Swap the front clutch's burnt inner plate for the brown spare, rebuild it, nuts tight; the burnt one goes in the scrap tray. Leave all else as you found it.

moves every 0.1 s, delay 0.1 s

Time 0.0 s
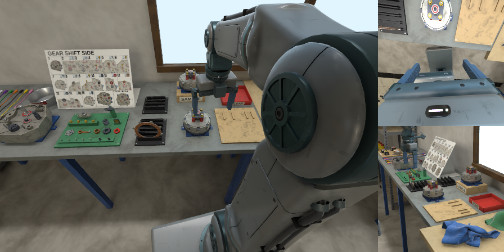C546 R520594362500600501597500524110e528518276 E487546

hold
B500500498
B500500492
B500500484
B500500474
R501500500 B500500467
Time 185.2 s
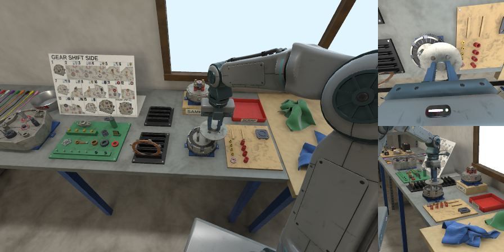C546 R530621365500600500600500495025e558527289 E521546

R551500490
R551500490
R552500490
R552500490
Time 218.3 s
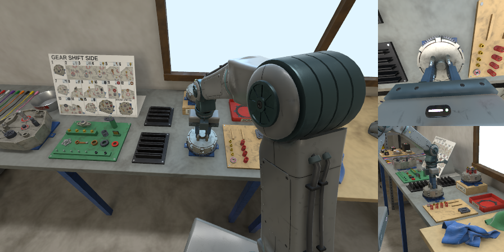C546 R514635368500600501600500494037e533530295 E521546

hold
R501494499
R501486500
R500478500
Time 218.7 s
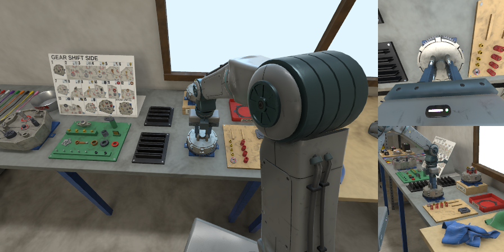C546 R514632368500600501600500494037e533529294 E521546

R500474500
R502477499
R506484497
R516492493499500500489
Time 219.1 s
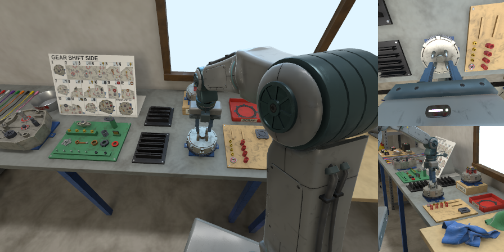C546 R515623367500600501600500494037e535527290 E521546

R530496486
R542498480500500500500
R548499477
R550500476
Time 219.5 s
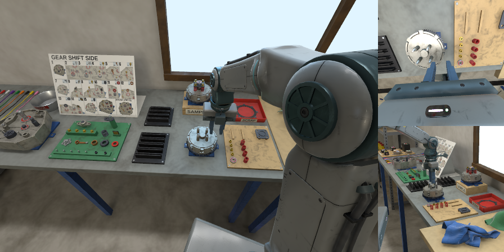C546 R531622360500600501600500495026e541523282 E521546

R551500476
R549503476
R546509477
R536520483499500500500
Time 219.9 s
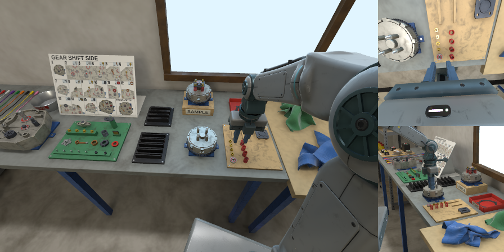C546 R552624350500600501600500495026e546521273 E521546

R520532491
R507536497
R502531499
R501520499e496504513
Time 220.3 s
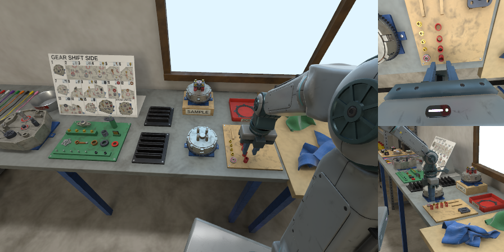C546 R558638347500600500600500495026e548523280 E521546

R500509500
hold
hold
R500506500
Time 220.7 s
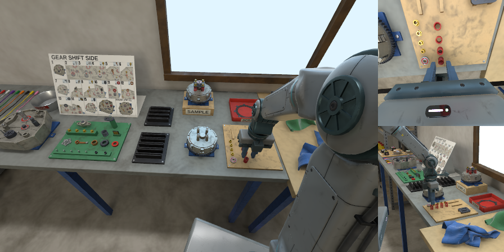C546 R558640347500600500600500495026e546523282 E521546

R499511499
R500514499
R500512500
R500507500
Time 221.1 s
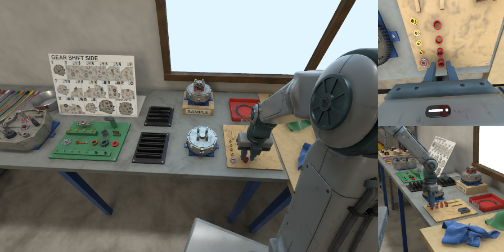C546 R558645347500600500600500495026e546525285 E521546

hold
hold
R501500500500500500474
hold
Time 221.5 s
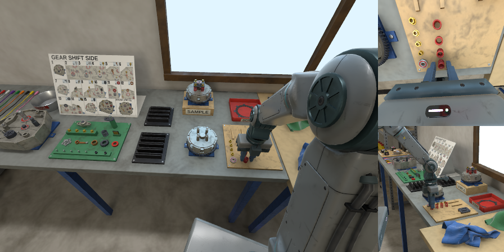C546 R558646347500600500600500495018e546525286 E521546

R500500500
hold
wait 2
R500489500
R500476500
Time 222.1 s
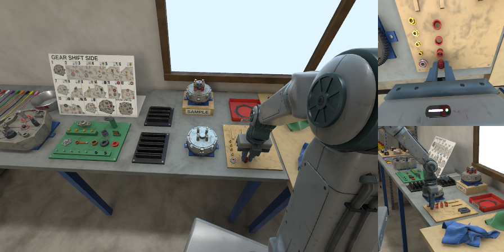C546 R558645347500600500600500495016e546524284 E521546

R500462500
R498453502
R488452505
R476459510
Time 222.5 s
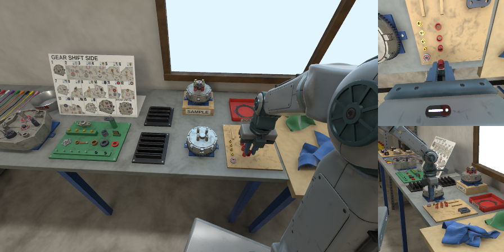C546 R557628347500600500600500494016e547521273 E521546

R463474515500500500500
R454488519
R450496521
R449500521
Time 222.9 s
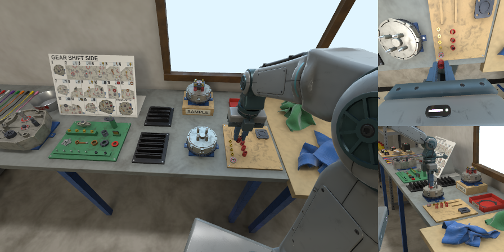C546 R540618354501600500600499494016e543522276 E521546

R452501520
R457501518
R470502512
R484504506
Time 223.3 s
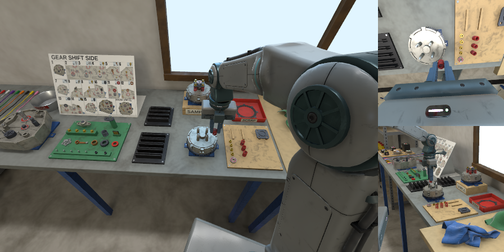C546 R521619362500600500600500495016e538525284 E521546

R495503502
R499501501501500500500
R500500500
hold
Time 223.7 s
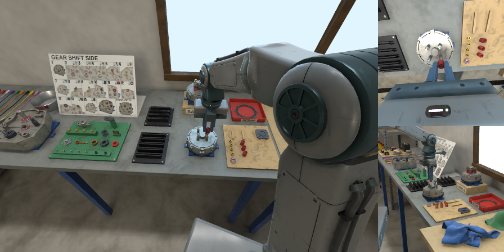C546 R518620363500600501600500494016e537525285 E521546

hold
R500501500
R500502500
R500505500
R500507499
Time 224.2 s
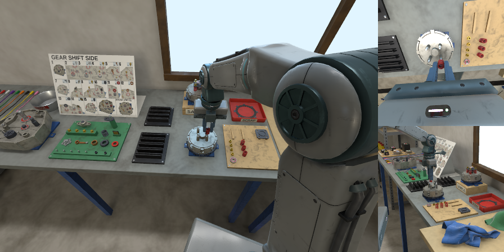C546 R518620363500600501600500494016e537525285 E521546

R500511500
R500514500
R501516500
R501516500
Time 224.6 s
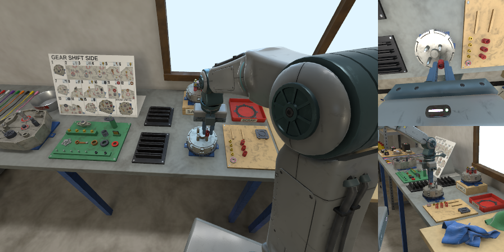C546 R518626363500600501600500494016e536526287 E521546

R500515500
R500513500
R500508500
hold
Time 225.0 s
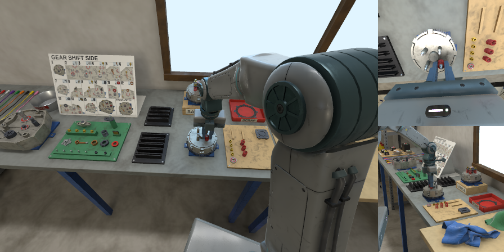C546 R518632363500600501600500494016e536527290 E521546

hold
R500501500500499500510
hold
hold
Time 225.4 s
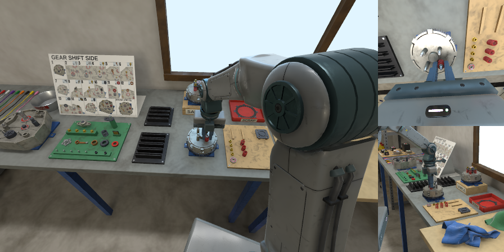C546 R518632363500600501600500495026e536527290 E521546

hold
R501495500
R501486500
R500480500
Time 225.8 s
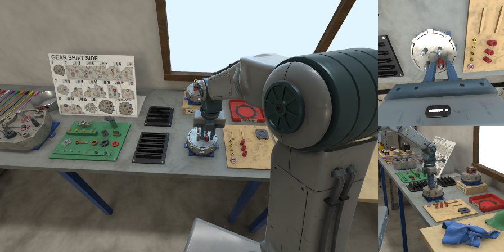C546 R518629363500600501600500495026e536527288 E521546

R500479500
R507483499
R519491496
R532496493
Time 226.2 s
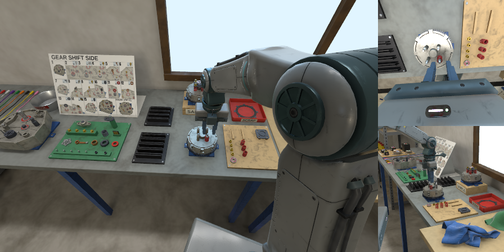C546 R522622362500600501600500495026e538525285 E521546

R544499490
R551500488
R553500488
R551503489
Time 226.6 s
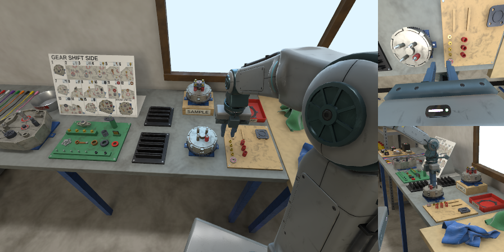C546 R542622358500600501600500495026e544523279 E521546

R548510489499501500500
R537521492
R521532496
R508535498
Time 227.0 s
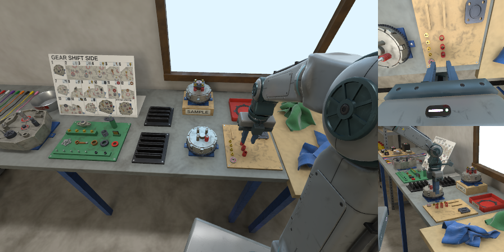C546 R558631354500600500600500495026e547523282 E521546

R502530500
R500520500
hold
hold
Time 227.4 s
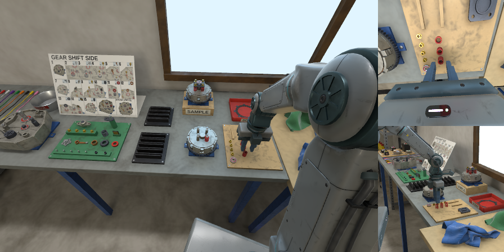C546 R559640354500600500600500495026e548525287 E521546

hold
hold
R500506500e496502504
R499512500
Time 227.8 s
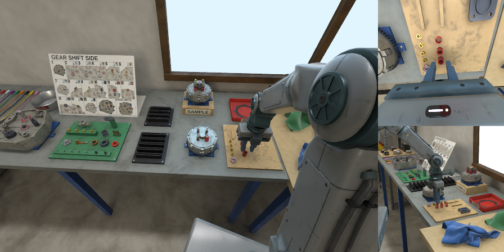C546 R559640354500600500600500495026e547525288 E521546

R499515500
R500513500
R500508500
hold
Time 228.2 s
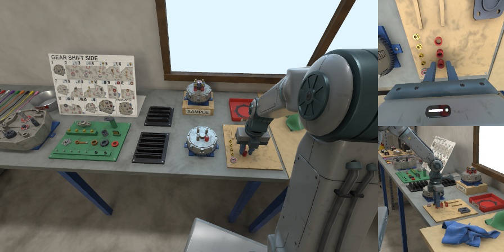C546 R558646354500600500600500495026e547527291 E521546

hold
R500499500500500500474
hold
R500500500
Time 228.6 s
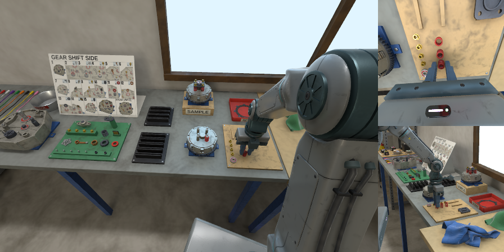C546 R558646354500600500600500495016e547527291 E521546

hold
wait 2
R500490500
R500478500
R500464500
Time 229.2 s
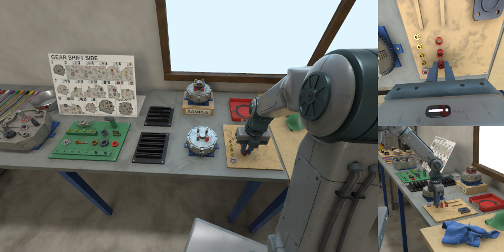C546 R558641354500600500600500495016e547526288 E521546

R499455500
R490453502
R480458504
R466471507
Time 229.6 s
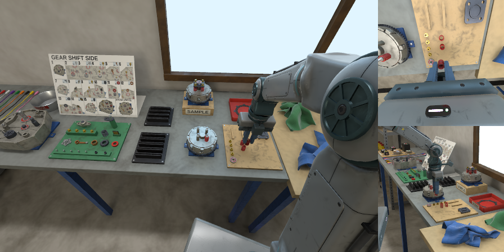C546 R554622355500600500600500495016e546522278 E521546

R455485509
R450494510
R449499509
R449500509
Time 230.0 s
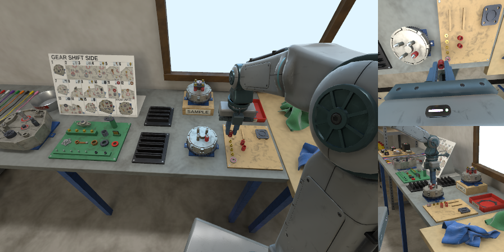C546 R533618359500600500600500495016e542523279 E521546

R449500510
R452500509
R458501507501499500500
R472503505
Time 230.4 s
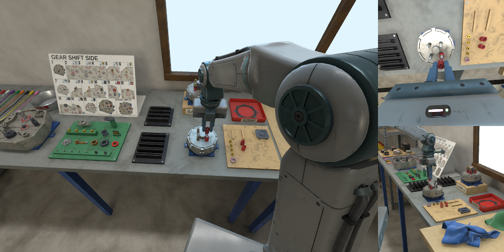C546 R513618363501600500600499495016e536525285 E521546

R485504503
R494503501
hold
hold
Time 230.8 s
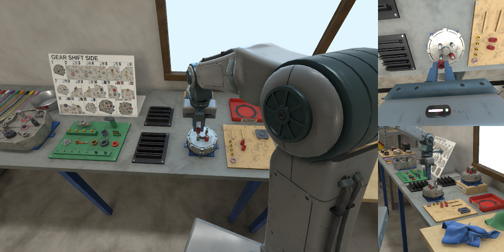C546 R509620363500600501600500495016e534526286 E521546

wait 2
R501501500
R501503500
R500505500
R500507500
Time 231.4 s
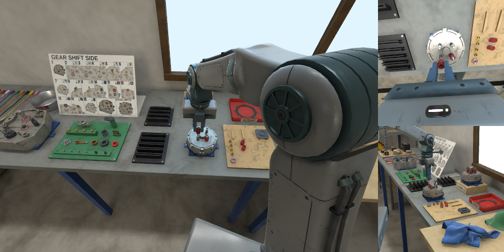C546 R509621364500600501600500495016e534526287 E521546

R500511500
R500514500
R500516500
R500516500
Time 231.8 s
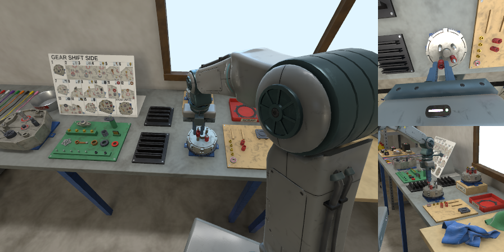C546 R509626364500600501600500495016e533527289 E521546

R500515500500501501500
R500513499
R501508500500500500500
hold
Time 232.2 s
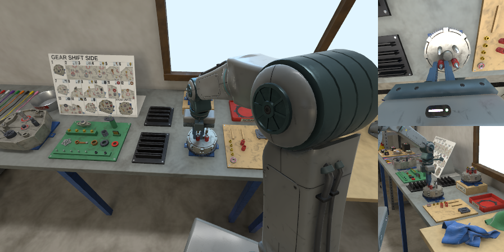C546 R509632364500600500600500495016e533528291 E521546

hold
R500501500500500500510
hold
hold
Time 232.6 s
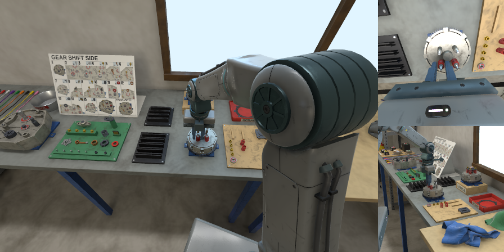C546 R509632364500600500600500495026e533528291 E521546

R500500500
R500495500
R500487500
R500481500
R500479500
